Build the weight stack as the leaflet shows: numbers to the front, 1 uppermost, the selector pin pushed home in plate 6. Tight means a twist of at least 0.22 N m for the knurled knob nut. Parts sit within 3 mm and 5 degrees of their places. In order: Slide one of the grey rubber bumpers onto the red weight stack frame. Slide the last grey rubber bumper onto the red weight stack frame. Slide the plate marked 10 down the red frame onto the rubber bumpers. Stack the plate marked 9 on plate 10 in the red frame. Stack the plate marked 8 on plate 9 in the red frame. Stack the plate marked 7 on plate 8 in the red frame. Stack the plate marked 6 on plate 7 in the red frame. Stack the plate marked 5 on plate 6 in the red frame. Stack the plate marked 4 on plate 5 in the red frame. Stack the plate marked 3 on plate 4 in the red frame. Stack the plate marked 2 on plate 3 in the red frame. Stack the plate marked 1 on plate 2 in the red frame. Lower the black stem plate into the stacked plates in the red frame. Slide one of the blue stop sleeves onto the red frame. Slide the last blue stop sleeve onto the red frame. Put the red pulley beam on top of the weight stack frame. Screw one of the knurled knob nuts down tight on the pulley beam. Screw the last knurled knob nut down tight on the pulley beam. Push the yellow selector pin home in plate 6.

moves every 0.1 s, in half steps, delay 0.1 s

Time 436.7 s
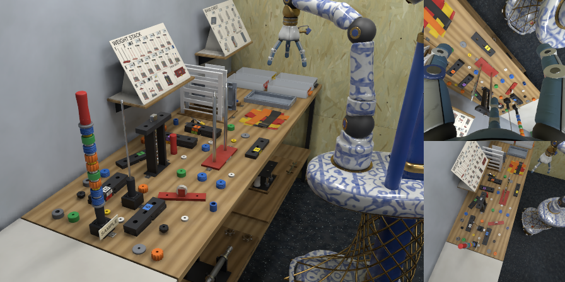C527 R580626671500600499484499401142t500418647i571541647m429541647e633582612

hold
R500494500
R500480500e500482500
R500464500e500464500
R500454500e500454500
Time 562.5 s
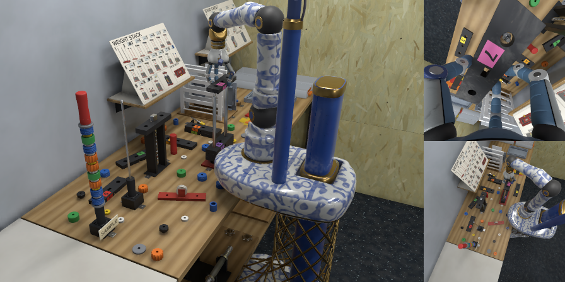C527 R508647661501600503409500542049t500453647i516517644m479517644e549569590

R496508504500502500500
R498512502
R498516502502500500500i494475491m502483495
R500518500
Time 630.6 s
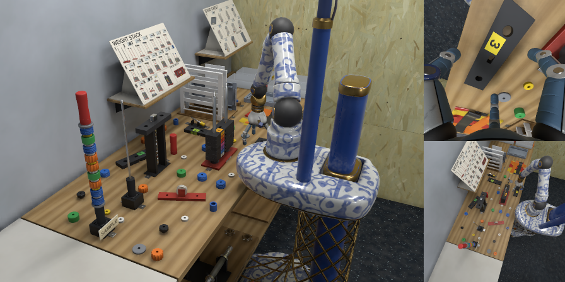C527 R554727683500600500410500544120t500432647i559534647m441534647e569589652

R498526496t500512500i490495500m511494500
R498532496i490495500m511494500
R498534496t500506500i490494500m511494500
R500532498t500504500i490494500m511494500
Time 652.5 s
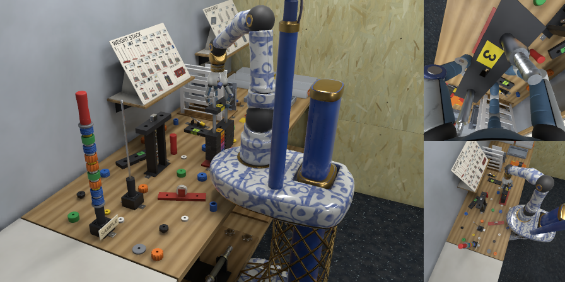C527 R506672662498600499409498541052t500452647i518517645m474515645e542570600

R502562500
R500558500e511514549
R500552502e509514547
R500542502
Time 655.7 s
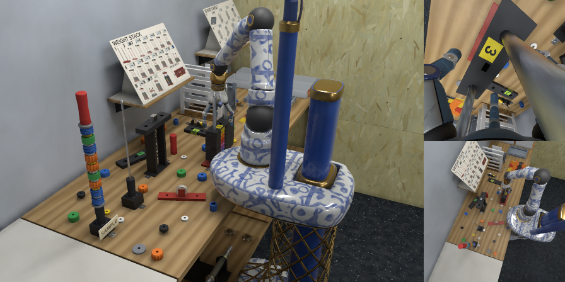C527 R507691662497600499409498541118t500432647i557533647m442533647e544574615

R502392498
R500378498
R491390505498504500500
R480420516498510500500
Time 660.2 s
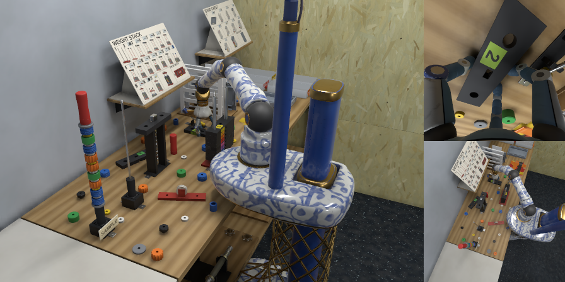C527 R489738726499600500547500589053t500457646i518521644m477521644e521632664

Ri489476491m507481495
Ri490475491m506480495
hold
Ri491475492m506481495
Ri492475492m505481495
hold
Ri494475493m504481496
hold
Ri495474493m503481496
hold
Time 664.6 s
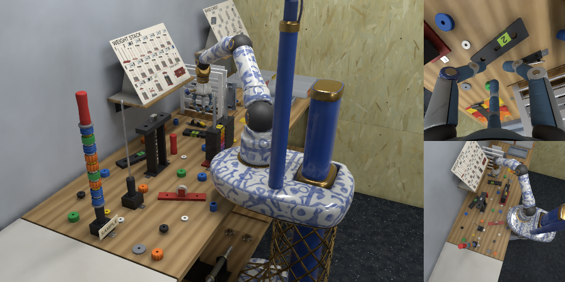C527 R489704717499600500491500600034t500476646i522512646m478512646e530606654

R500502500500502500500t500493500i505503500m495503500
R500506500500504500500t500488500i510506500m490506500
R500512502500506500500t500484500i514508500m486508500
R500516504500508500500t500483500i516509500m484509500
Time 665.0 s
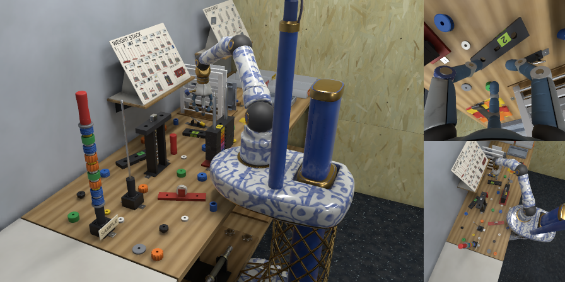C527 R489705717499600500492500600050t500466646i528516646m472516647e529607654

R498518504500508500500t500483500i516509500m484509500
R498520504500510500500t500482500i516510500m484510500
R498520504500512500500t500482500i516510500m484509500
R498522502500510500500t500485500i514508500m486508500
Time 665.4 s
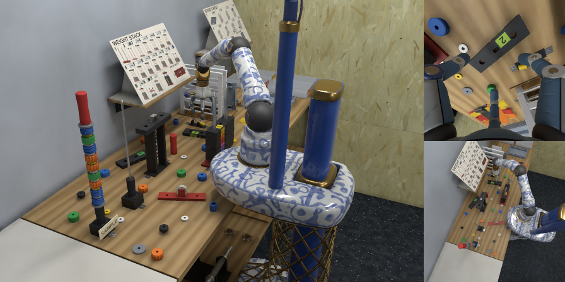C527 R489709718499600500499500600095t500444647i548528647m452528647e528609656

R500522502500510500500
R500520504500512500500
R498520504500512500500
R498522504500510500500
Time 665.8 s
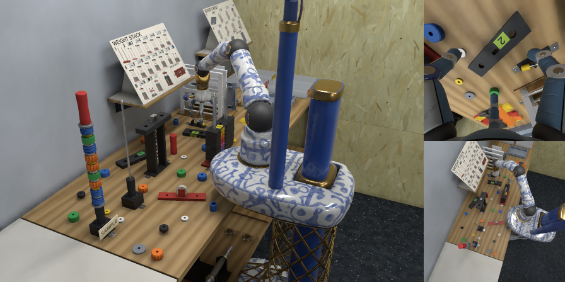C527 R489714718499600500508500600120t500432647i559534647m441534647e527612657

R498522504500510500500
R500522504500510500500
R500522502502510500500
R498520504502512500500
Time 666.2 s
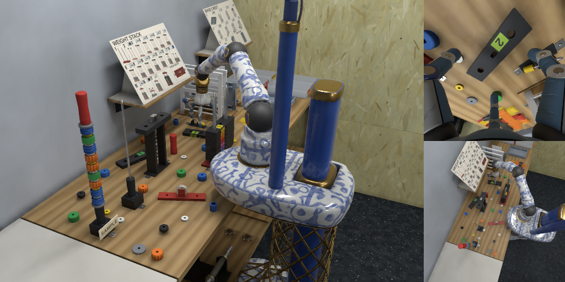C527 R488719719500600500515501599120t500432647i559534647m441534647e525615658

R498520504500512500500
R498522504500510500500
R500522504500510500500
R500518504500510500500
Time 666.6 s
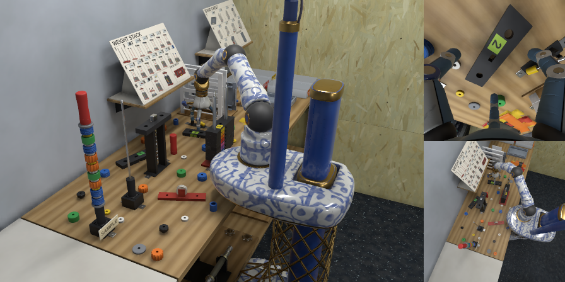C527 R488724720500600500523500597120t500432647i559534647m441534647e524618659

R498514502500508500500
R498510502500506500500
R500506502
R500502500
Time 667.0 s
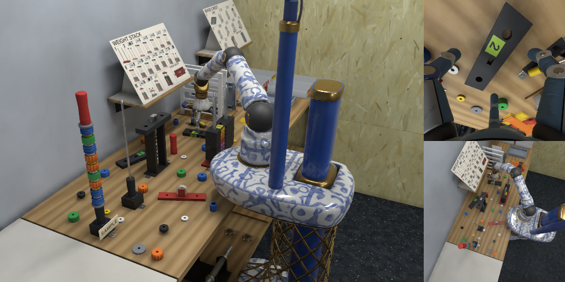C527 R488726720500600500529500596120t500432647i559534647m441534647e523620660

hold
hold
R500506500t500502500i499500500
R500516500t500508500i495497500m505497500
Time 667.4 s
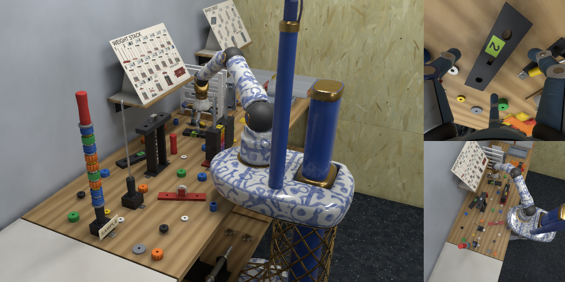C527 R488727720500600500529500596120t500432647i559534647m441534647e523621660

R500526502t500512500i490494500m510495500
R502534500t500510500i490494500m510495500
R502536500t500506500i490494500m510495500
R500534500t500503500i490494500m510494500
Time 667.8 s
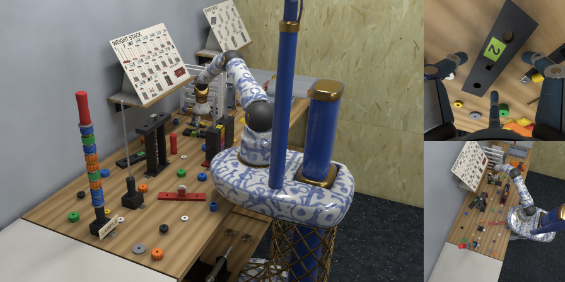C527 R488733721500600500529500596098t500444647i549528647m450529647e522624661

R498528500t500504500i490494500m510494500
R500518500t500506500i490494500m510494500
R500508498t500508500i490494500m510494500
Rt500509500i490493500m498501500
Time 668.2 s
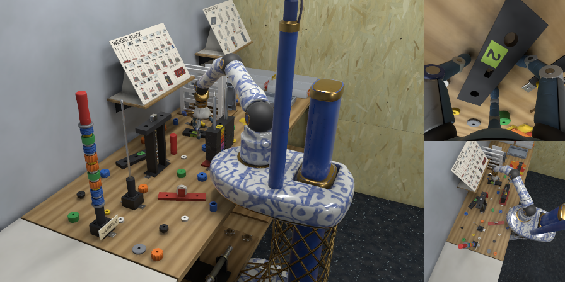C527 R488738721500600500529500596078t500450647i539523647m461523647e521628663

R496504496500500500500t500512500i490493500
Rt500508500i489492499
Rt500498499i490491499
R500504496i489490499
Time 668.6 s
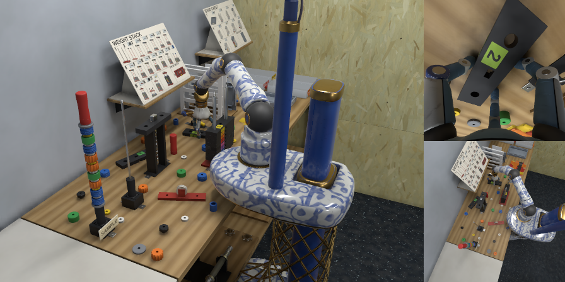C527 R488738721500600501529499596073t500457647i534524648m459525647e521627662

Rt500498500
Ri492491499m500499500
Rt500511499i489490496m512492498
Rt500521495i479484490m524486494
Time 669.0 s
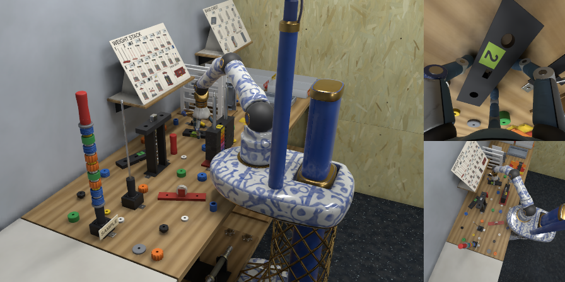C527 R487737721499600501529499596072t500454647i530521648m459524647e521627662

Rt500527492i471480484m530483489
Rt500527492i476479486m521484492
Rt500529492i481477488m514481493
R502500498i485476490m509481495
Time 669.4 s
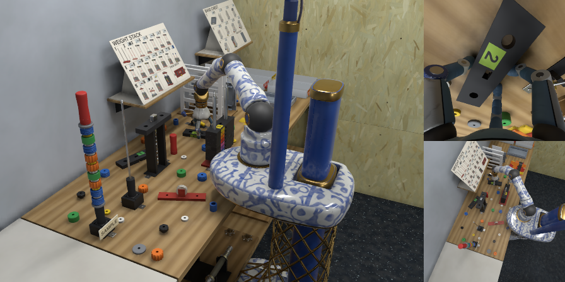C527 R487738720500600500529500596053t500456646i518521644m477521643e521628662

Ri486475490m508480495
Ri487474490
hold
Rt500530491i489473490m508480494
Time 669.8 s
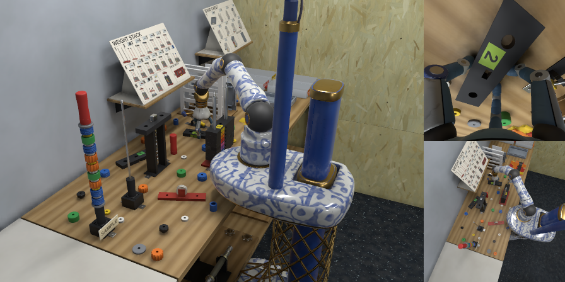C527 R488738720500600500529500596053t500455646i518520644m476520644e521628662

Ri490473490m507480494
hold
Ri491473491m506480495
Ri492473491m505481495
Ri493472491m504481495
hold
Ri494472491m503481496
hold
Ri495473492m502480496
R498498498
R498496498
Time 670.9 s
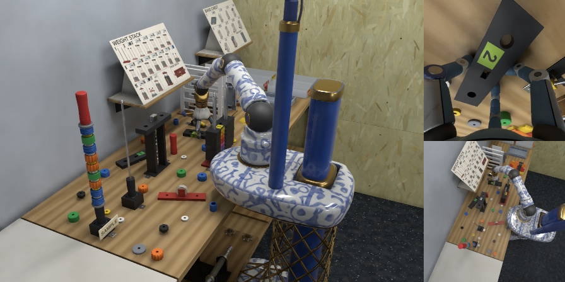C527 R488738720500600500529500596053t500454646i518518644m474518644e521627662

R500494500
R500492500
R500490500
R500488500
R500486500
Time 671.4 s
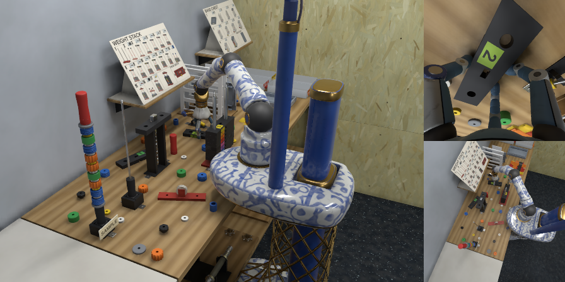C527 R488737720500600500529500596053t500453647i518517645m474517645e521627662

R500486500
hold
R500490498
R500490498
hold
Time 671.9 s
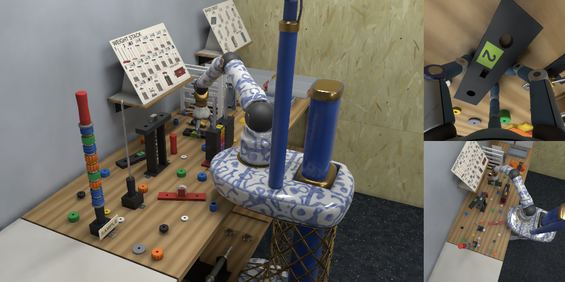C527 R488737720500600500529500596053t500452647i517517645m474516645e521626662

hold
R500486498
R500482498
R500474498
R502462498498498500500
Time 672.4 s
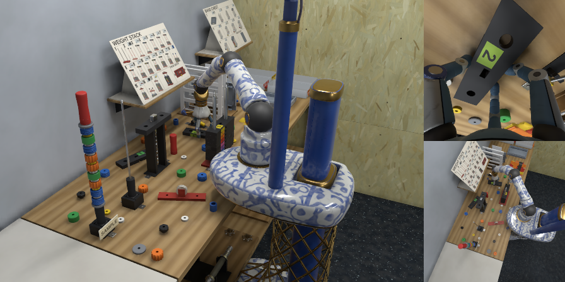C527 R488736720500600500529500596053t500452647i517517645m474516645e521625662

R500452496498496500500
R501450492498494500500t500534490m502482496e513474495
R501446488500492500500
R502440486500488500500
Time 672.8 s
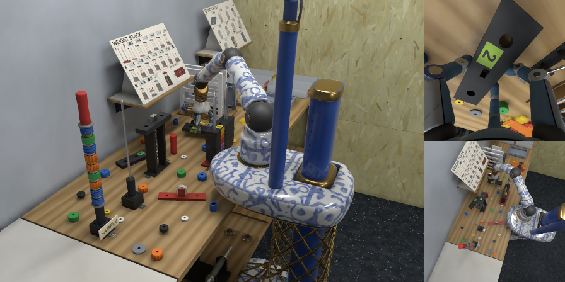C527 R487728719500600500526500597053t500452647i517517645m474516645e522621660

R498432482498484500500
R498428478498480500500
R501424474498478500500
R501422472498476500500
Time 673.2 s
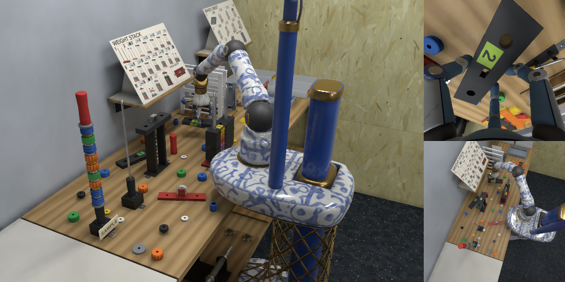C527 R487716716500600501515499599053t500452647i517517645m474516645e525611656

R501422470498472500500i496475493
R500424468498470500500
R500422468500472500500
R500422468498472500500
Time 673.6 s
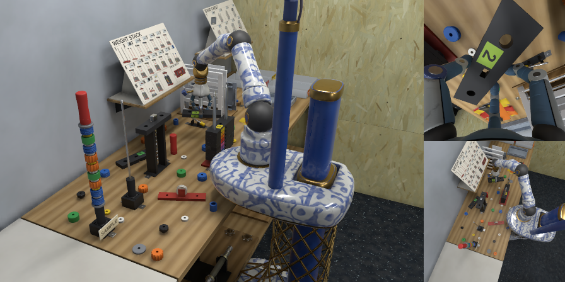C527 R487702710500600501495499600053t500452647i517517645m473516645e528600649

R500424468498470498500e521464472
R500424466498470498500e519466470
R502424468498472500500
R500422468498472500500
